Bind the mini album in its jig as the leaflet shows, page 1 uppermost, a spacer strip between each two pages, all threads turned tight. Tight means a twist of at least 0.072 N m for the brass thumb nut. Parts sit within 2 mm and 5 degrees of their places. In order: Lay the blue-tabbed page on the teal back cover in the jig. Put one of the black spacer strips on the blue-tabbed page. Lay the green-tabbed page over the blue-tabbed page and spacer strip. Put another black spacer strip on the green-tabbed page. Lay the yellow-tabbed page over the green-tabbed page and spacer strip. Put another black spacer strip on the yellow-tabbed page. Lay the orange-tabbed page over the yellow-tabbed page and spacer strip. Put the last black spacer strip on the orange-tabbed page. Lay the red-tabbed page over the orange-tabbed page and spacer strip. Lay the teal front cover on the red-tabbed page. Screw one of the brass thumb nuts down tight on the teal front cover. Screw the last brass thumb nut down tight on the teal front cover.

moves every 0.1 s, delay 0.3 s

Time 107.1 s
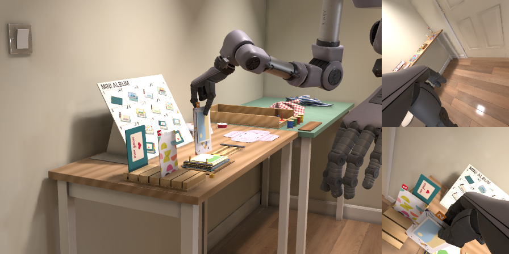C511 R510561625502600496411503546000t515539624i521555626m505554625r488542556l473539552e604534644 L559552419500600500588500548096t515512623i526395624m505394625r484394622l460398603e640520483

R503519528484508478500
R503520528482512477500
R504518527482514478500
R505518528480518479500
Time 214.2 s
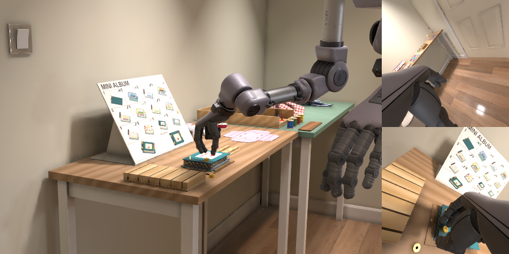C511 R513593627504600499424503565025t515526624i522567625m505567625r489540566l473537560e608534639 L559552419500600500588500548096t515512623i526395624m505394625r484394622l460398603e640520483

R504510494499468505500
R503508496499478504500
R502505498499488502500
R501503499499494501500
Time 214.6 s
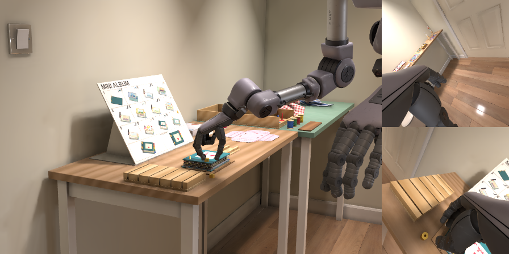C511 R515596623499600501400499509025t515526624i522567625m505567625r489540566l473537560e615532649 L559552419500600500588500548096t515512623i526395624m505394625r484394622l460398603e640520483

hold
hold
hold
R501504498
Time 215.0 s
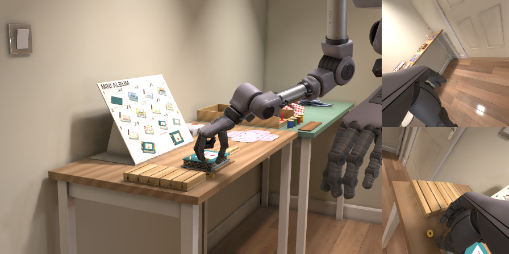C511 R516599622495600499401495486025t515526624i522567625m505567625r489540566l473537560e616531653 L559552419500600500588500548096t515512623i526395624m505394625r484394622l460398603e640520483

R501509496
R502514493
R502517492500501500500
R501516494
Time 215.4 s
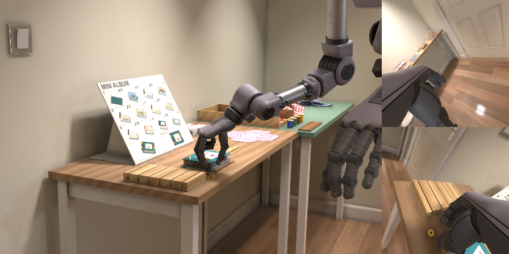C511 R516600621495600499401495486025t515526624i522567625m505567625r489540566l473537560e616531653 L559552419500600500588500548096t515512623i526395624m505394625r484394622l460398603e640520483

R501513497
R500509500
R500506500t500502500i500499500m500499500
Rt501505500i500496500m500496500
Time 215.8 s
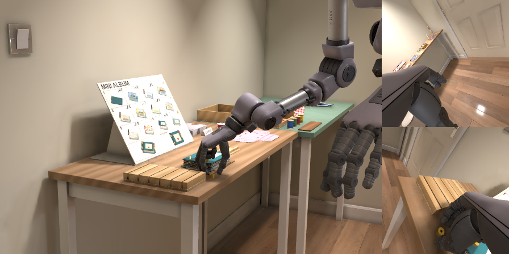C511 R517607619495600499401495487025t515526624i522567625m505567625r489540566l473537560e616532648 L559552419500600500588500548096t515512623i526395624m505394625r484394622l460398603e640520483

hold
Rt501507500i500496500m500496500
Rt501507499i500495500m500495500
R500504500t501508499
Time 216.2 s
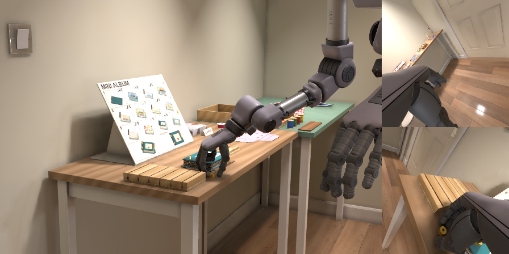C511 R517608619495600499401495487024t514526625i522565625m505565625r489540566l473537560e615532647 L559552419500600500588500548096t515512623i526395624m505394625r484394622l460398603e640520483

Rt501508499i500495500m500495500
Ri500495500m500495500
Rt501508499i500495500m500495500
Rt501508499i500495500m500495500
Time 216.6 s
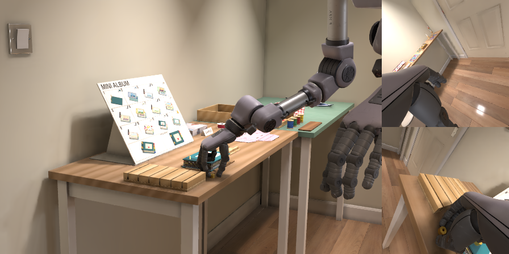C511 R517608619495600499401495487017t514528625i522559625m505560625r489540566l473537560e615532647 L559552419500600500588500548096t515512623i526395624m505394625r484394622l460398603e640520483

Rt501504499i499495500m500495500
Rt501507498i500498499m500499499
Rt501512497i500497498m500498498r500500498l500500498
Rt502514497m500498498r500500497
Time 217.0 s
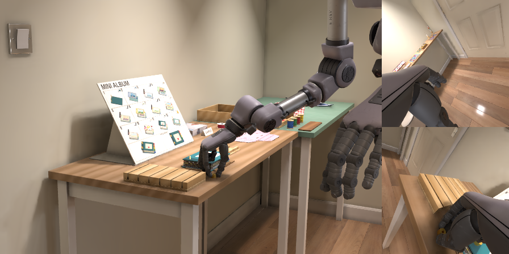C511 R517608618495600499401495487010t514529625i521555626m505555626r489540566l473537560e615532647 L559552419500600500588500548096t515512623i526395624m505394625r484394622l460398603e640520483

Rt502514497i500497499l500500497
Ri500496499m500496499r500500497
Rm500496498r500500497l500500498
Ri500495498l500500498
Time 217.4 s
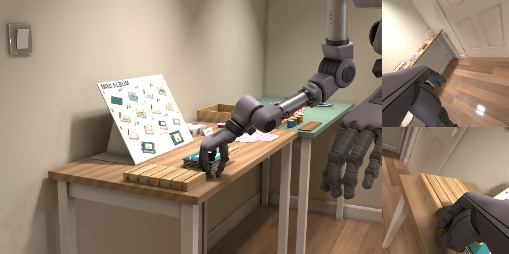C511 R517608618495600499401495487009t514531625i521554625m505555625r489540564l473537558e615532647 L559552419500600500588500548096t515512623i526395624m505394625r484394622l460398603e640520483

Rr500500497l500500498
R500503500
R500500500501500500500r500501497l500501498
R500497500501499500500
